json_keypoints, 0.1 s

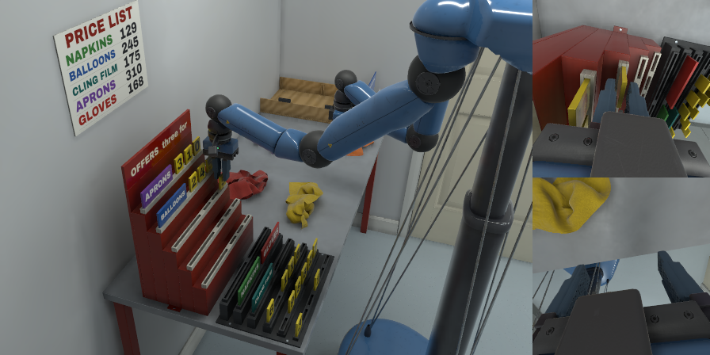R 371 -342 212, 0 0 -100, 0 -100 0, 94. L 641 86 254, 0 0 -100, -100 -1 0, 18. Base. Camera 66 1286 1097, 28 -79 -54, -94 -34 1
{"right": {"points": [370.8, -342.1, 332.2, 371.0, -285.0, 212.3, 370.9, -399.0, 212.2]}, "left": {"points": [641.0, 86.2, 374.3, 621.9, 86.2, 254.3, 659.7, 86.4, 254.2]}, "base": [0.0, 0.0, 0.000]}

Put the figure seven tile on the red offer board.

{"right": {"points": [370.8, -342.1, 332.0, 371.0, -285.0, 212.0, 370.9, -399.0, 211.9]}, "left": {"points": [640.8, 86.3, 374.2, 622.0, 86.3, 254.2, 659.9, 86.5, 254.3]}, "base": [0.1, 0.1, 0.000]}
